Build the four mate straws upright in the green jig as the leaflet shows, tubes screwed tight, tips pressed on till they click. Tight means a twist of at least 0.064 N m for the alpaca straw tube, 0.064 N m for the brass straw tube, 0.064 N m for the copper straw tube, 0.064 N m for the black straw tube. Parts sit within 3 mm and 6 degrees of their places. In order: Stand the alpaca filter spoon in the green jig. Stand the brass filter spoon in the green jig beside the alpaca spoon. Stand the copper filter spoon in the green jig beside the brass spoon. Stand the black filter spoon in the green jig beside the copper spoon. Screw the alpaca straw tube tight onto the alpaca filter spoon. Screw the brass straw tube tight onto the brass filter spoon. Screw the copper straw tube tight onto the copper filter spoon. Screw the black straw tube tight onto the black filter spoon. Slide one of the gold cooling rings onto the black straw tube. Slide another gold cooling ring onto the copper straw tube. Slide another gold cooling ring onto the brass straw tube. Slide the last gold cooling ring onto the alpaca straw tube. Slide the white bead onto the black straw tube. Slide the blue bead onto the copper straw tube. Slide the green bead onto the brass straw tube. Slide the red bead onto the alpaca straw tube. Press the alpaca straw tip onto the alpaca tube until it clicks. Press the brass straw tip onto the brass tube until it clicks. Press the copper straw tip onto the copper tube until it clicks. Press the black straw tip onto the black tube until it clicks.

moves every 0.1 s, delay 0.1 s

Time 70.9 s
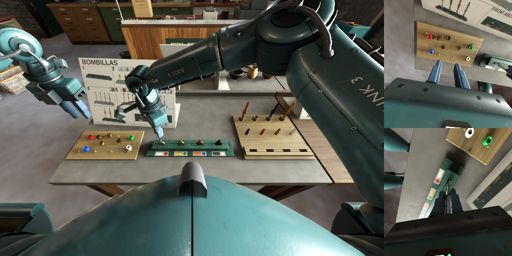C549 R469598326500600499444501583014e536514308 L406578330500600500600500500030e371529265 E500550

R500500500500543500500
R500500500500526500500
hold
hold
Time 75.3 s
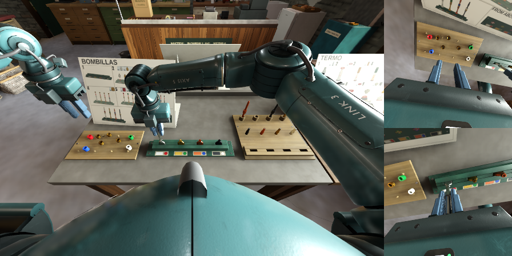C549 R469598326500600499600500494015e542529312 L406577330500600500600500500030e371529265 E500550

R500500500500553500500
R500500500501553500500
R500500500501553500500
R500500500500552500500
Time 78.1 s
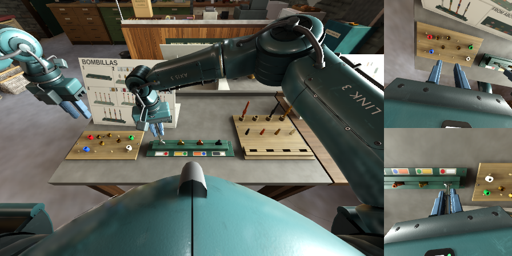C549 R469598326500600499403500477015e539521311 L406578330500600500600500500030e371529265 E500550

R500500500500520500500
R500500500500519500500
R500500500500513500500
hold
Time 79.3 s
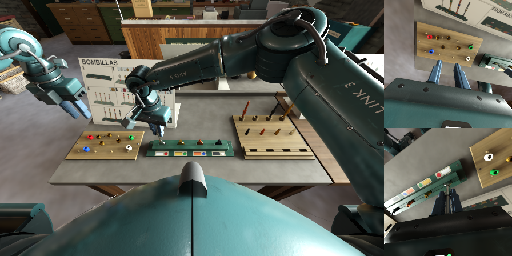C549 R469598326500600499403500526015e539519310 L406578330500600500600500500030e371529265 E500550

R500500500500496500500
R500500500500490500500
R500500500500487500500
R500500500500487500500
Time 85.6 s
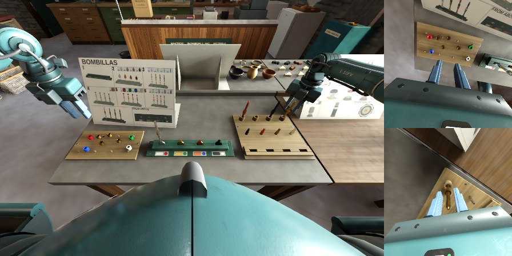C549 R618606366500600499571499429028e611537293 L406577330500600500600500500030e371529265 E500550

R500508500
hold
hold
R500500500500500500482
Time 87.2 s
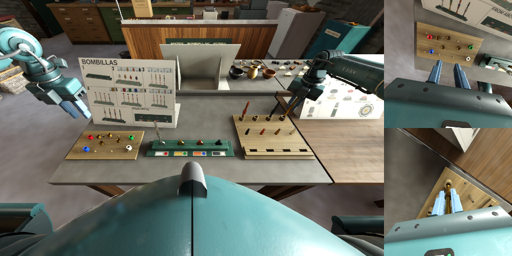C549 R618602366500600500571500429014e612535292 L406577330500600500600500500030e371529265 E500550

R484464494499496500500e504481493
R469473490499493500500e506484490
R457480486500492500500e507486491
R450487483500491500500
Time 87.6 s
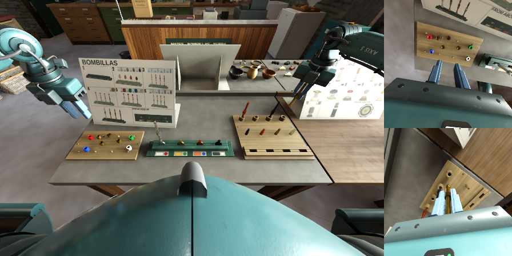C549 R614586365501600500573499432014e614527289 L406578330500600500600500500030e371529265 E500550

R447491483499491501500
R446496483499491501500
R446498483499491501500
R446499483500491501500
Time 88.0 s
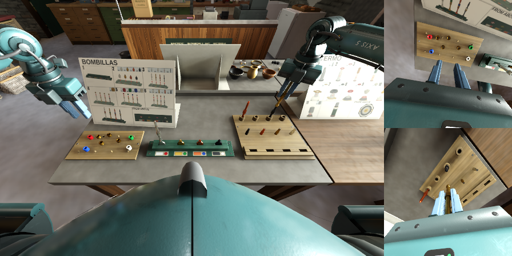C549 R590580358501600500582499443014e616524287 L406577330500600500600500500030e371529265 E500550

R446500483500491501500
R446502483500491500500
R446503483500491500500e485495514
R446503483500491500500e483495515
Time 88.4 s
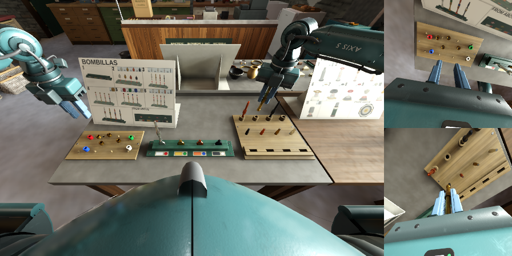C549 R568580351500600500589500454014e612523290 L406577330500600500600500500030e371529265 E500550

R447503483500491501500e479494517
R447504483499491501500
R446505483499491500500
R447506483500491500500
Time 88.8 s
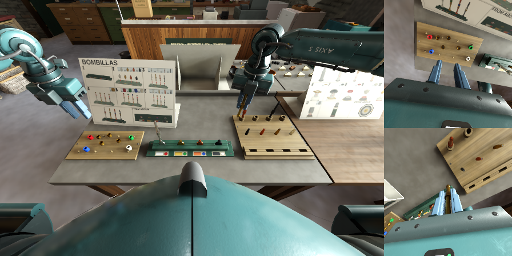C549 R545581344500600500594500466014e604521297 L406578330500600500600500500030e371529265 E500550

R447506483500491500500
R447506483500491501500
R446507483500491501500
R447508483500491501500e459500516
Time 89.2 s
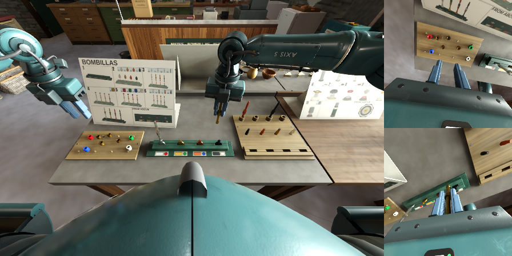C549 R523584337500600499598499479014e591521306 L406578330500600500600500500030e371529265 E500550

R448509483500491500500e457500514
R449510484500491500500e456503512
R452510485500491500500e458505509
R461510488500493501500
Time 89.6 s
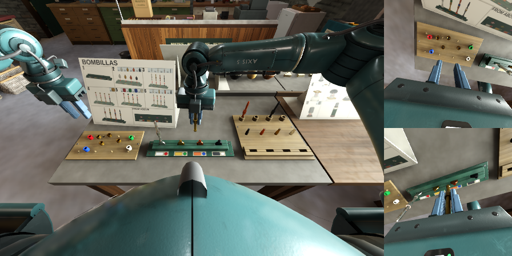C549 R504587330501600499600499490014e573522312 L406578330500600500600500500030e371529265 E500550

R473510491500495501500
R487506496
hold
R500500500
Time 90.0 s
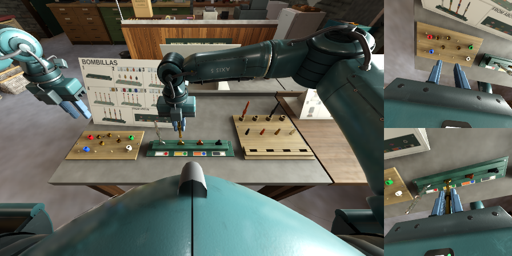C549 R489591326500600499600500499014e562524313 L406578330500600500600500500030e371529265 E500550

hold
hold
R500502500
R499505500
R499507500
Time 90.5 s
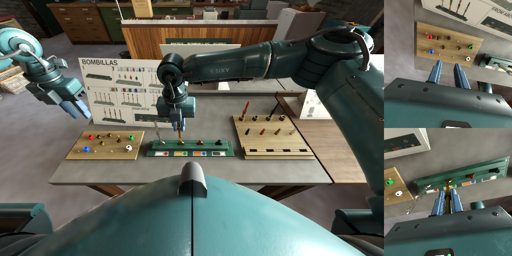C549 R489592326500600499600500499014e562524313 L406578330500600500600500500030e371529265 E500550

R500509500
R500509501
R500509501
R500508500
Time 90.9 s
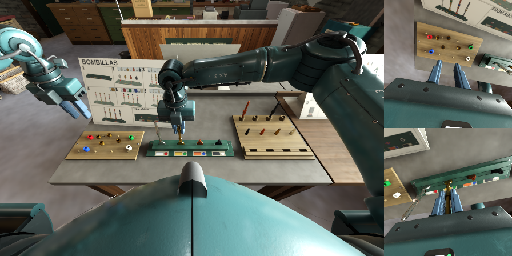C549 R489595326500600499600500499014e562526314 L406578330500600500600500500030e371529265 E500550

R500507500
hold
hold
hold
R500501500500516500500
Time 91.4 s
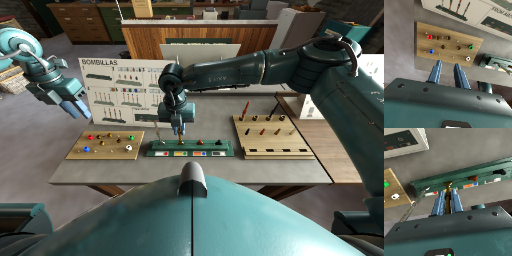C549 R489597326500600499600500499014e562528314 L406578330500600500600500500030e371529265 E500550

R500501500500534500500
R500501500500547500500
R500501500500553500500
R500501500500555500500e499493499
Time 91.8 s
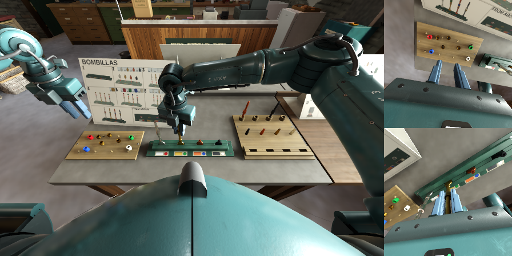C549 R489597326500600499592500460014e562527314 L406578330500600500600500500030e371529265 E500550

R500501500500556500500
R500501500501556500500
R500501500501556500500
R500501500501556500500
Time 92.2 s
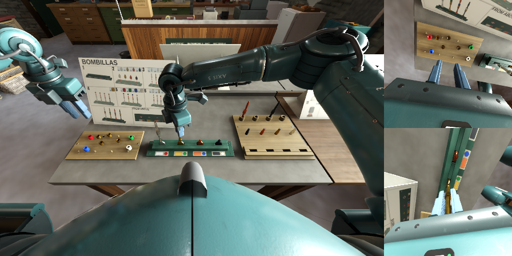C549 R489597326500600499537499407014e561524314 L406577330500600500600500500030e371529265 E500550

R499501500500556500500
R499501500500556500500
R499501501501556501500
R500501501501556501500e499490498
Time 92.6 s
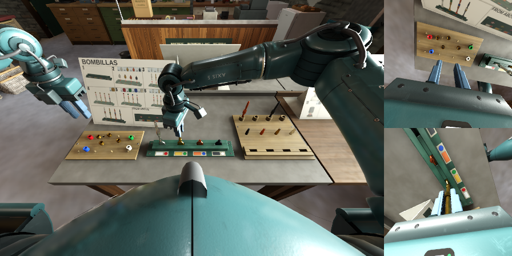C549 R489597326501600499460499408014e560523313 L406577330500600500600500500030e371529265 E500550

R500501501501556500500
R500501501500557500500
R500501501501556500500
R500501501501556500500
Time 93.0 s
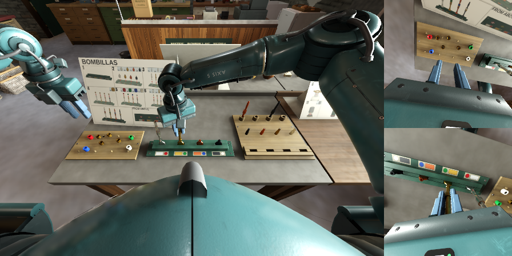C549 R489597326500600499410500456014e559519313 L406577330500600500600500500030e371529265 E500550

R500501500501555500500
R500501501500556500500
R500501501500556500500
R500501501500556500500
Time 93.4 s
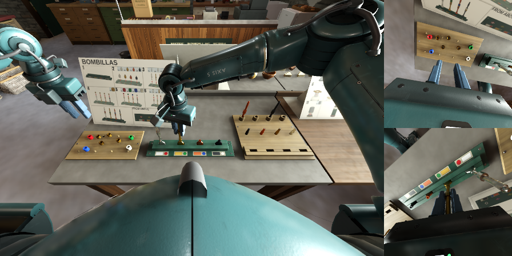C549 R489597326500600499409500542014e558516312 L406577330500600500600500500030e371529265 E500550

R500501500501554500500e493486496
R500501500501550500500
R500501500500543500500
R500501501500526500500
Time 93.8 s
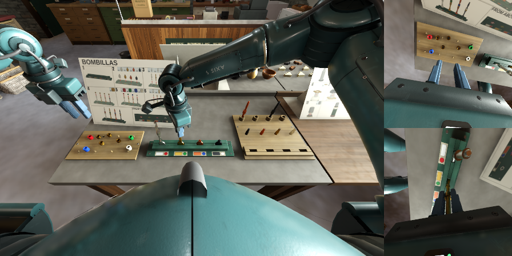C549 R489597326500600499464501593014e556512311 L406577330500600500600500500030e371529265 E500550

hold
hold
hold
R500501500500483500513
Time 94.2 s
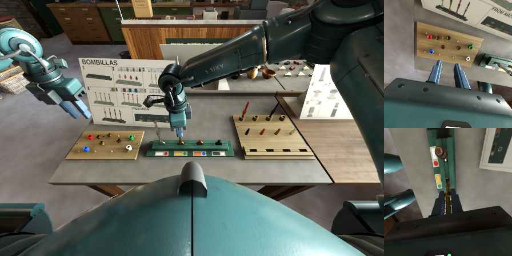C549 R489597326500600499486501599014e556510310 L406578330500600500600500500030e371529265 E500550

R500501500500466500500
R500501500500453500500
R500500500500448500500
R500500500501445500500
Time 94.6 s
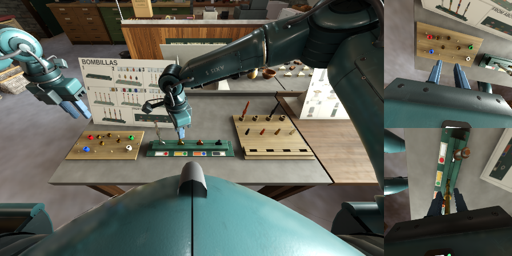C549 R489598326500600499449501586027e557513311 L406578330500600500600500500030e371529265 E500550

R500500501501444500500
R500500500500444500500
R500500500500445500500
R500500500500445500500
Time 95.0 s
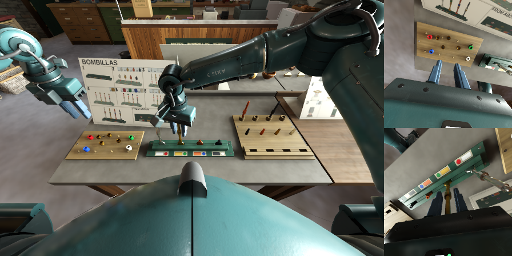C549 R489598326500600499403500524027e559517312 L406578330500600500600500500030e371529265 E500550

R500500500500445500500
R500500500500446500500
R500500500500445500500
R500500500500444500500e501505501
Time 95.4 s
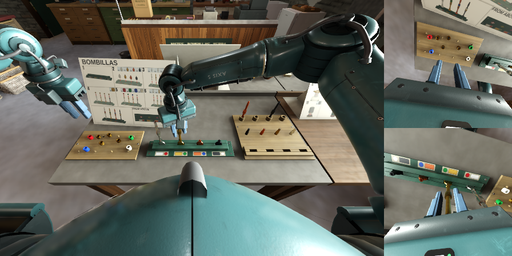C549 R489598326500600499414500449027e560521313 L406578330500600500600500500030e371529265 E500550

R500500500500445500500
R500500500500445500500
R500501499500445500500
R500500500500445500500
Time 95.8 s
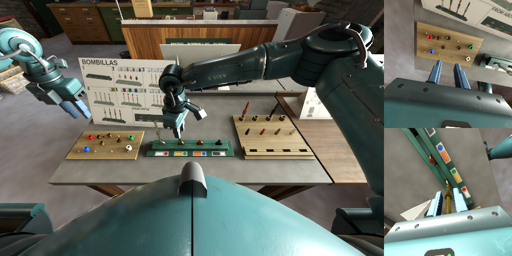C549 R489598326500600499477499403027e561523313 L406578330500600500600500500030e371529265 E500550

R500500500500445500500
R500500500500445500500
R500500500500445500500e501501500
R500500500500445500500
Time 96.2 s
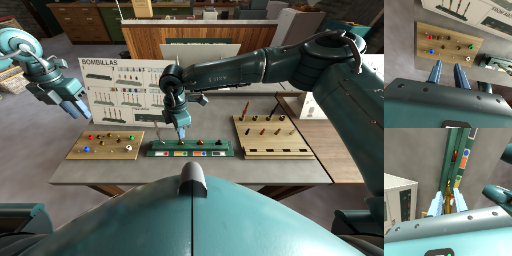C549 R489598326500600499552499415027e562526314 L406578330500600500600500500030e371529265 E500550

R500500500500445500500
R500500500500444500500
R500500500500445500500
R500500500500445500500
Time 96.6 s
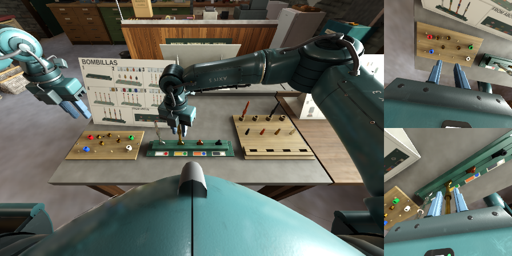C549 R489598326500600499595500468027e562527314 L406578330500600500600500500030e371529265 E500550

R500500500500445500500
R500500500500445499500
R500500500500446500500
R500500500500450500500
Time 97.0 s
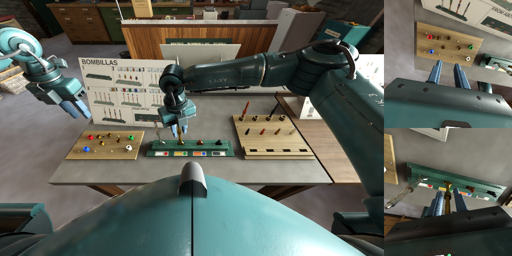C549 R489597326500600499585500553027e562529314 L406577330500600500600500500030e371529265 E500550

R501500500500461500482
R500500500500491500500e498497500
R500500500500523500500
R500500500500544500500
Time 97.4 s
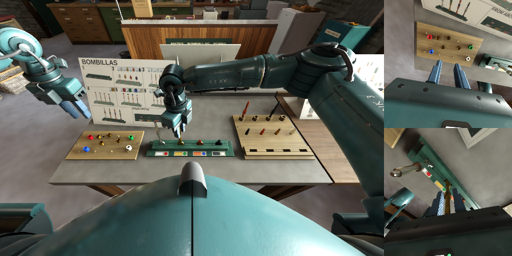C549 R489598326500600499550501587019e562530314 L406578330500600500600500500030e371529265 E500550

R500500500500553500500
R500500500500556500500
R500500500500556500493
R500500500500556500500
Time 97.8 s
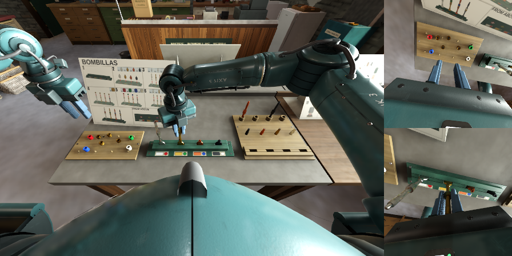C549 R489598326500600499594501535015e562529314 L406578330500600500600500500030e371529265 E500550

R500500500500556500500e499492499
R500500500500556500500
R500500500500556500500
R500500501500556500500
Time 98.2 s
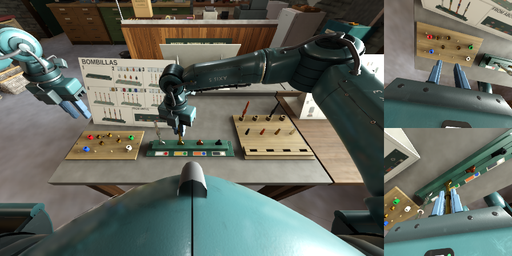C549 R489597326500600499590500457015e562526314 L406577330500600500600500500030e371529265 E500550

R500500501500555500500
R500500500500556499500
R500500500501556499500
R500500500501556499500
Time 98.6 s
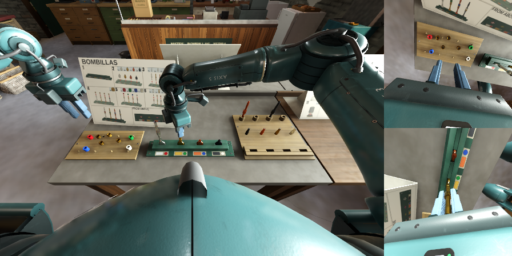C549 R489597326500600499532499405015e561525314 L406577330500600500600500500030e371529265 E500550

R500500500500556500500
R501500501500556500500e498492499
R501500500500556500500
R500501500500556499500
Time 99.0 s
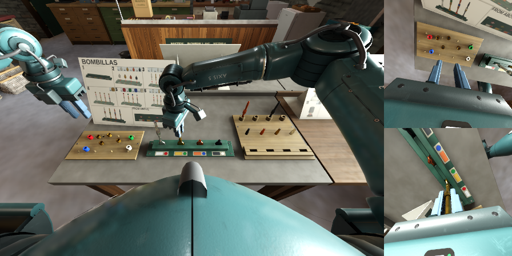C549 R489598326500600499455499411015e561523313 L406577330500600500600500500030e371529265 E500550

R500501500500556499500
R500500500500555500500
R500500500500555500500
R500500500500556500500e494490498
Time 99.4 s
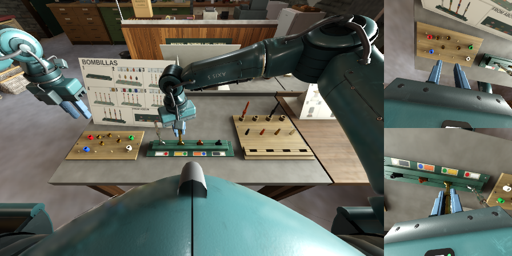C549 R489598326500600499404500471015e560520313 L406578330500600500600500500030e371529265 E500550

R500500500500556500500
R500500500500556500500
R500500500500556500500
R500500500500556500500
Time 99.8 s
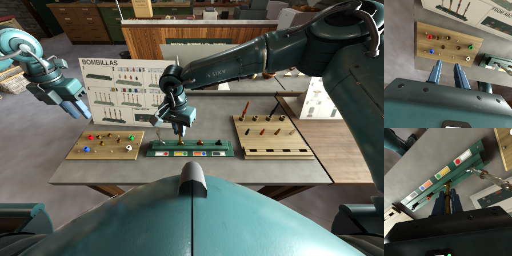C549 R489598326500600499408500538015e559517312 L406578330500600500600500500030e371529265 E500550

R500500500500555499500
R499500500500550500500
R500500500500543500500
R500500500500526500500
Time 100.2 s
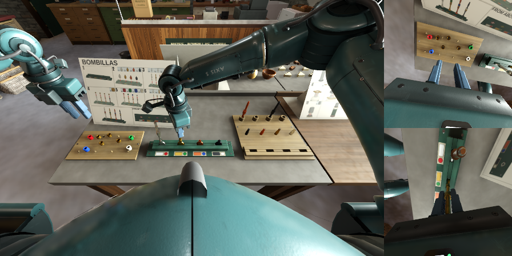C549 R489598326500600499470501595015e557513311 L406578330500600500600500500030e371529265 E500550

R500500500500510500500
hold
hold
R500500500500483500513
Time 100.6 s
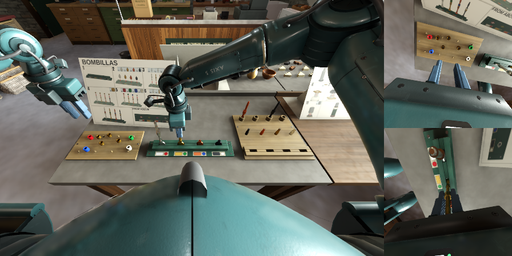C549 R489598326500600499493501600015e556512311 L406578330500600500600500500030e371529265 E500550

R500500500500466500500
R500500500500454500500
R500500500500448500500
R500501500500445500500
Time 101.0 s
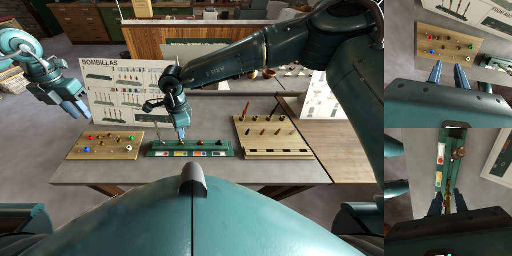C549 R489598326500600499455501589028e557514311 L406578330500600500600500500030e371529265 E500550

R500501500500444500500
R500500500500444500500e502505501
R500500500500445500500
R500500500500445500500
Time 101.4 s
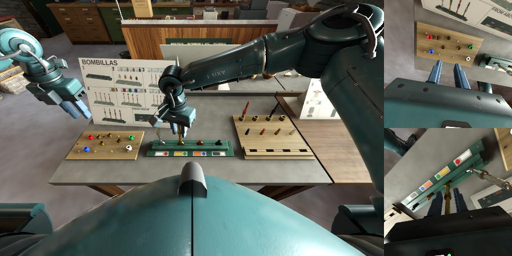C549 R489598326500600499404500530028e559518312 L406578330500600500600500500030e371529265 E500550

R500500500500445500500
R500500500500444500500
R500500500500444500500
R500500500500444500500
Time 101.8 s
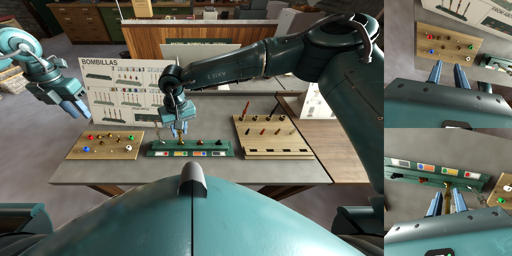C549 R489598326500600499412500453028e560521313 L406577330500600500600500500030e371529265 E500550

R500500500500444500500
R500500500500444500500
R500500500500445500500
R500500500500445500500
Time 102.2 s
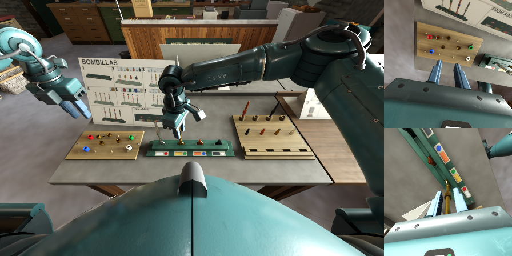C549 R489598326500600499473499404028e561524313 L406577330500600500600500500030e371529265 E500550

R500500500499445500500e501502500
R500500500500445500500
R500500500500444500500
R500500499500444500500
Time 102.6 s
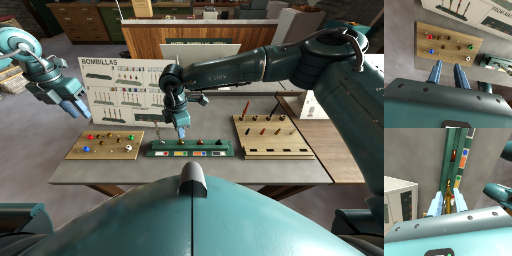C549 R489597326500600499549499413028e561525314 L406577330500600500600500500030e371529265 E500550

R500500501500444500500
R500500501500445500500
R500500500500444500500
R500500500500444500500
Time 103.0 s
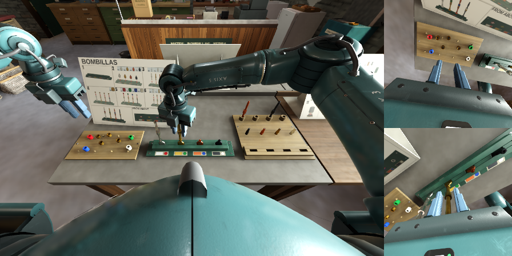C549 R489597326500600499597500474028e562528314 L406577330500600500600500500030e371529265 E500550

R500500500500444500500e501500500
R500500500500444500500
R500500500500445500500
R500501500500450499500
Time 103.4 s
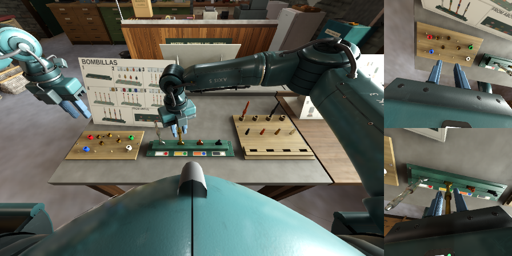C549 R489598326500600499586501551028e562529314 L406577330500600500600500500030e371529265 E500550

R500500500500461500482
R500500499500490500500
R500500500500522500500
R500500500500544500500
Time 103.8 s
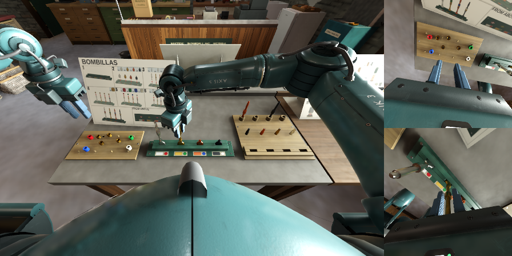C549 R489598326500600499551501586016e562530314 L406577330500600500600500500030e371529265 E500550

R500500500500553500500
R500500500500556500500
R500500500500556500493e497495500
R500500500500555500500
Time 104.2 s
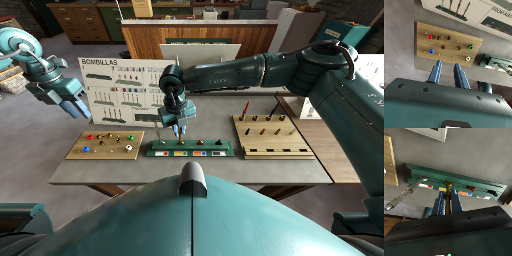C549 R489598326500600499594500533015e562529314 L406577330500600500600500500030e371529265 E500550

R500500500500556500500
R500500500500556500500
R500500500500556500500e499493499
R500500500500555500500
